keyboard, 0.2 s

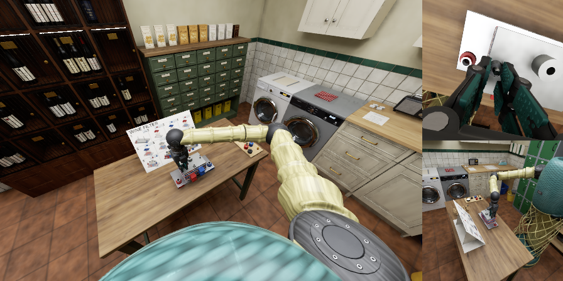R -165 682 478, 0 100 1, 82 -1 57, 16. Base. Camera 813, 0 70 71, 100 0 0

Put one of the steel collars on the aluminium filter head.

> f3 x16
